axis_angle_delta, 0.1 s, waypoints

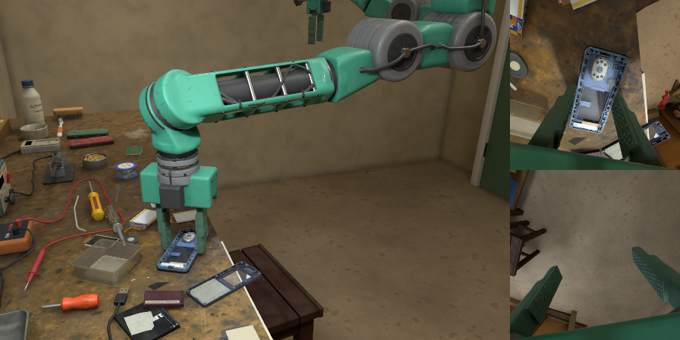R 445 -437 1006, 0 0 -100, 0 -100 0, 104. L 376 635 769, 0 -1 -100, -98 -19 0, 49. Base. Camera 32 1178 1160, 35 -86 -37, -93 -37 0

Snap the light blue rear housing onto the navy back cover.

right position: -0.1 -0.1 0.0; rotation: -0.86 0.51 0.04 0.1
left position: -0.7 -0.8 -2.2; rotation: 0.69 0.54 -0.48 0.9; gripper: 4.0
base: 0.0 0.0 0.0
